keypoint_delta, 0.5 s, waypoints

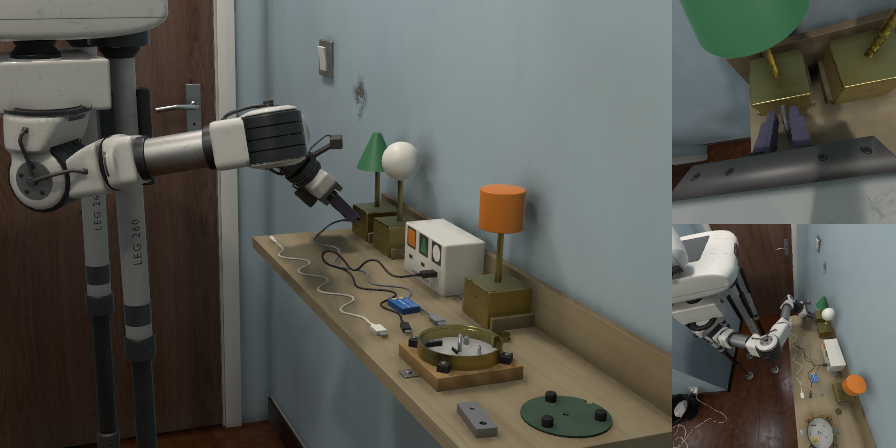R 31 468 1822, 66 70 27, 36 2 -93, 18. Base. Camera 518, 0 26 97, 100 -1 0

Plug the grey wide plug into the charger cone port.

R484468488518500466502500462 B500500500
